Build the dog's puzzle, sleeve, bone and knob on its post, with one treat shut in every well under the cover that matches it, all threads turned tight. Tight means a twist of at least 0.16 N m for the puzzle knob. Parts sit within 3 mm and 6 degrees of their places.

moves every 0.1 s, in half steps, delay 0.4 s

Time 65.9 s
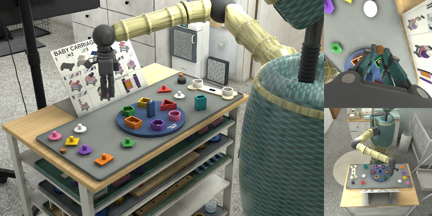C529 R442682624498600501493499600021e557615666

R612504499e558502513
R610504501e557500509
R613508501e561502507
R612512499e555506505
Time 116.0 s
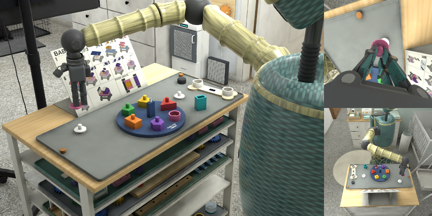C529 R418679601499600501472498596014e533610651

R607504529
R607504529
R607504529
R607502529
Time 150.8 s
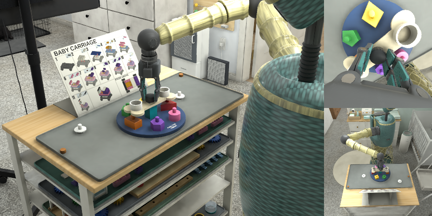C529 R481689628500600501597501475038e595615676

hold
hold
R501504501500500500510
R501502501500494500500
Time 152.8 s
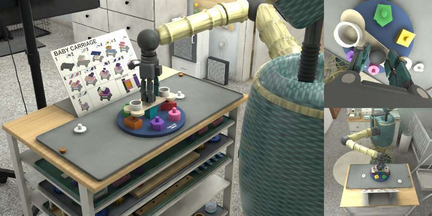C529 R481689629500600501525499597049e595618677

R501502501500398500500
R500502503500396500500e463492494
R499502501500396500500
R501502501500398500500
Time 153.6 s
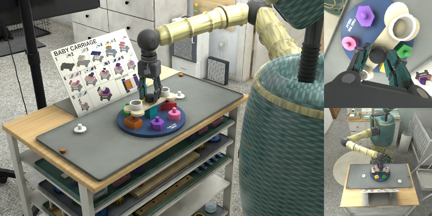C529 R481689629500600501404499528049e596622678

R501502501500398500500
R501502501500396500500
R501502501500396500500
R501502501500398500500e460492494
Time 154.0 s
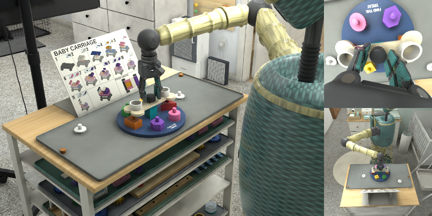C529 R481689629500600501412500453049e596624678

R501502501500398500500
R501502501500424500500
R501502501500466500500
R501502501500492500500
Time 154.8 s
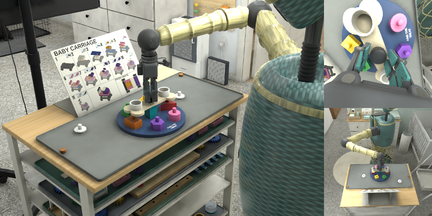C529 R481689628500600501513501401049e596626679

R501504501499500501490
R500504503499528501490
R500504503499568499500
R500504503499596499500
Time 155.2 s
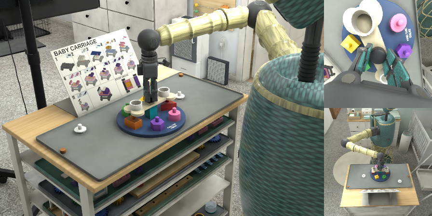C529 R481689628500600501514501401039e596626679

R500504503499604501500e463476491
R500504503499604501500
R500504503499602501500
R500504503499604501500e463478491
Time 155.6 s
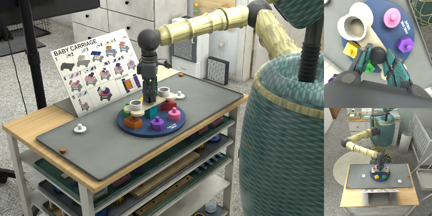C529 R481689628500600501481501402039e596626679

R500504503499604501500
R501504504499604501500
R501504504500604500500
R501504504500604500500e463476491
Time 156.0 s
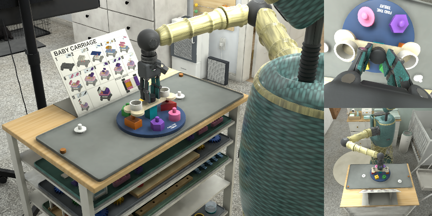C529 R481689628500600501424500435039e596624678

R501504504500604500500
R501504504500604500500
R501504504500602500500
R501504504500602500500e462474490
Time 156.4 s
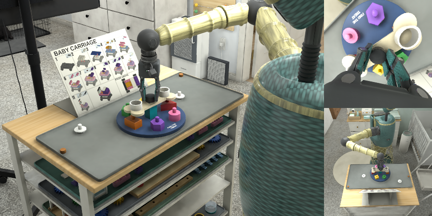C529 R481689628500600501401500517039e595622678

R501504504500604500500
R501504504500604500500
R501504504500604500500
R501504504500604500500e466474491
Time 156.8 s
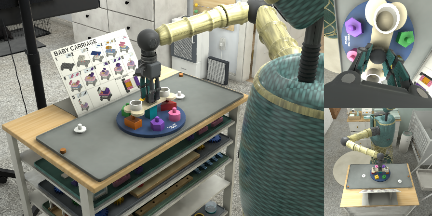C529 R481689628500600500441500581039e595621678

R503504503500604500500
R504504504500602500500
R503504503500602500500
R503504503500604500500e463470488
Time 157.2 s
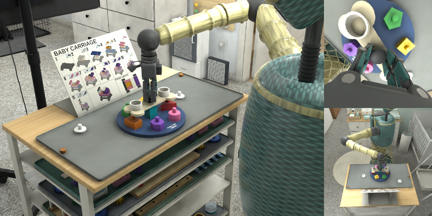C529 R481689628500600501515500599039e595619677

R503504503500604500500
R503504503500604500500
R503504503500604500500
R503504503500604500500e462468487
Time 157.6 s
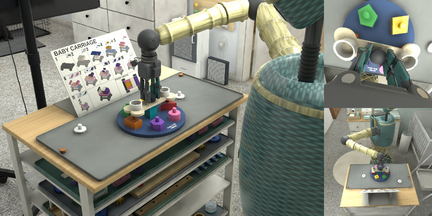C529 R481689628499600501580500561039e595617677

R503504503500604500500
R503504503499602501500
R501504501500590500500
R501504501500552500500
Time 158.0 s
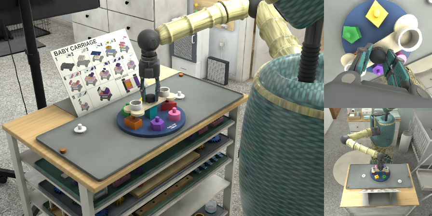C529 R481689628500600501599500487039e595615676

R503504503500518500500
hold
hold
R503504503500498500510
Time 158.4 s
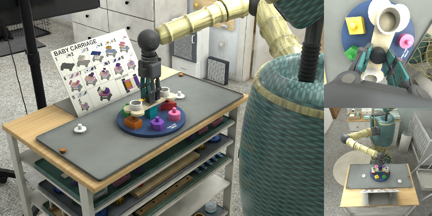C529 R481689628500600501569501427039e595612676

R501502501
hold
hold
R500502503500488500500e463484491
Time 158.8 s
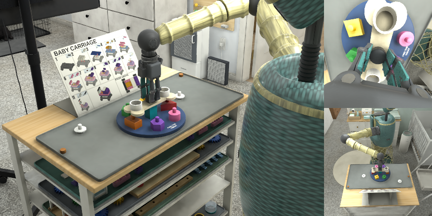C529 R481689628499600501566501425040e595612676

R501502504500450500500
R503502503500414500500
R501500501500398500500
R500502500500396500500e462490493
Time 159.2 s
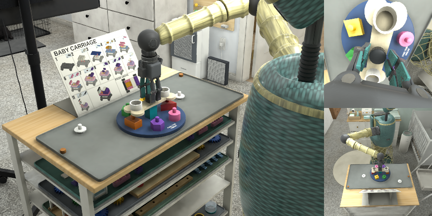C529 R481689628500600501567501425049e595612676

R500502503500396500500
R500502503500396500500
R501500501500396500500
R501502501500396500500e463492494
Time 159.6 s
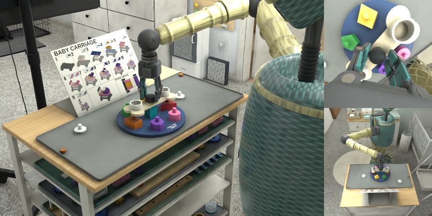C529 R481689629500600501598500480049e595614676

R500502503500398500500
R500504503499398501500
R501502501499396501500
R501502501500396500500
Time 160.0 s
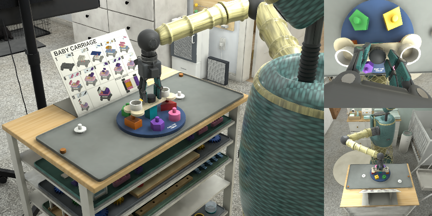C529 R481689629500600501584500554049e595616677

R501502501500396500500e459490493
R500502503500396500500
R500502503500396500500
R501502501500398500500
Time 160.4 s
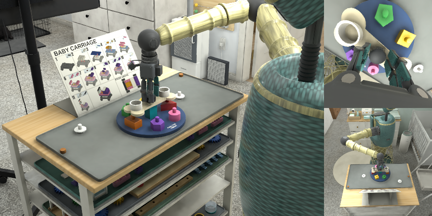C529 R481689629499600500522500598049e596619677

R500502500500398500500e463490494
R501502501500396500500
R501502501500396500500
R500502500500396500500
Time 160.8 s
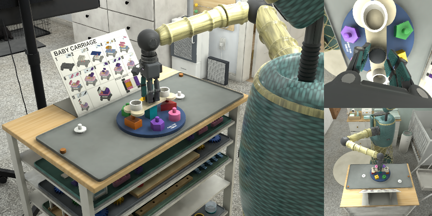C529 R481689629500600501448499585049e596621678

R500502500500396500500e460492494
R501502501500396500500
R503502503500398500500
R501500501499396501500
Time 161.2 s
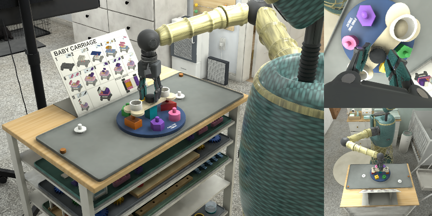C529 R481689629500600501403500525049e596622678

R500502500500396500500
R501502501500396500500
R501502501500398500500e460492494
R501502501500396500500
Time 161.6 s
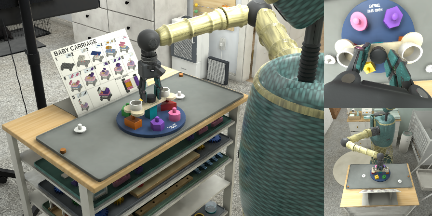C529 R481689629500600501413500450049e596624678

R501504501500400500500
R501502501500432500500
R501502501500472500500
hold
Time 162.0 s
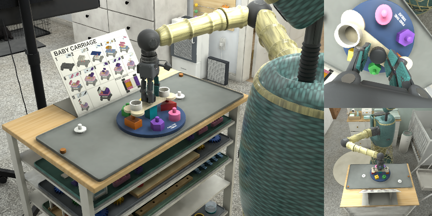C529 R481689628500600501474501404049e596626679

R501502501500500500460
R501502501500502500460
R501502501499500501460
R501502501499500501490
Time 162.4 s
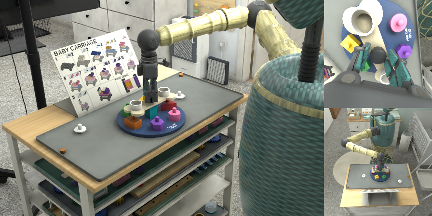C529 R481689628500600501514501401049e596626679

R501502501500504500490
R501502501500536500490
R501502501500576500500
R500502503500596500500e458480491
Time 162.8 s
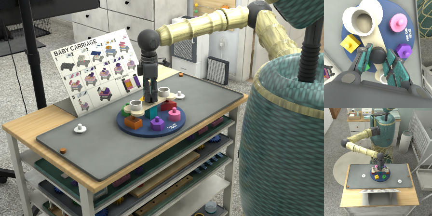C529 R481689628499600501514501401039e596626679

R500502503499602501500
R500502503499604501500
R500502503499604499500
R500502503500604500500
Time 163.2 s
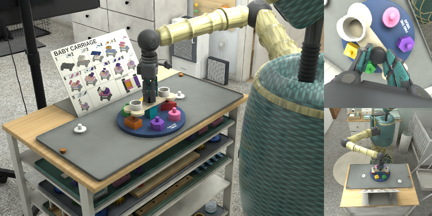C529 R481689628500600501477501403039e596625679

R500502503499604501500e463478491
R500502503499604501500
R501502504500602500500
R501502504500604500500
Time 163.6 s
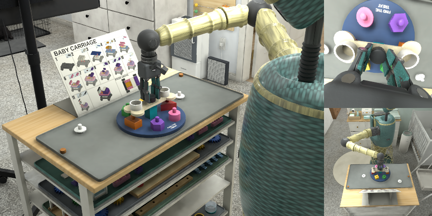C529 R481689628500600501421500438039e595624678

R501502504499604501500e466476491
R501502504500604500500
R501502504500604500500
R501502504500604500500
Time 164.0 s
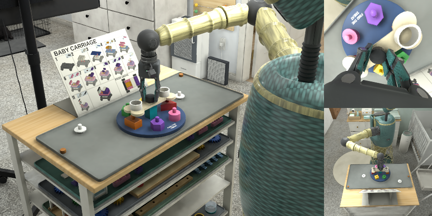C529 R481689628500600501402500520039e595623678

R501502504500602500500e462474490
R501502504500604500500
R501502504500604500500
R501502504500602500500
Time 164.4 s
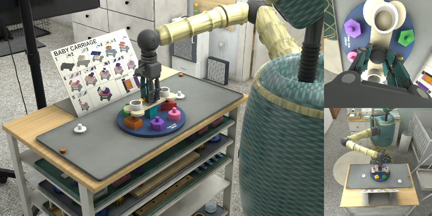C529 R481689628500600500444500583039e595621678

R503502503500604500500e463472488
R503502503500604500500
R503502503500604500500
R503502503500604500500
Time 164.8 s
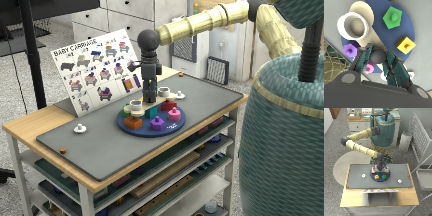C529 R481689628500600500518500598039e595619677

R503502503500602500500e463470488
R503502503500602500500
R503502503500604500500
R503502503500602500500
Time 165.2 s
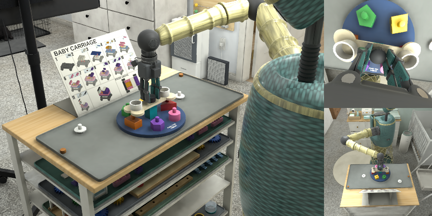C529 R481689628499600501576500565039e595617677

R503502503499602501500e462472487
R501502501499604501500
R503502503500584500500
R501502501500544500500
